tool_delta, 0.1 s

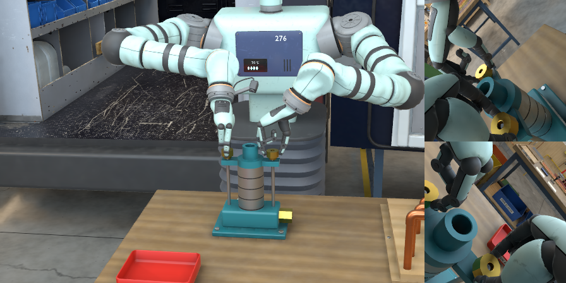R 13 481 1350, 1 100 0, -9 0 -100, 12, tips 13 23 104, 12 57 105, 5 37 54. L 117 480 1330, 1 100 0, 100 -1 -9, 12, tips 13 -23 104, 12 -57 105, 6 -37 53. Base. Camera 673, -1 32 95, 100 4 0

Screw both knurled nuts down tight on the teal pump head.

R500501499499499552488t501514496i502485495m500500500 L500499500500500552488t500486496i503515496 B500500500
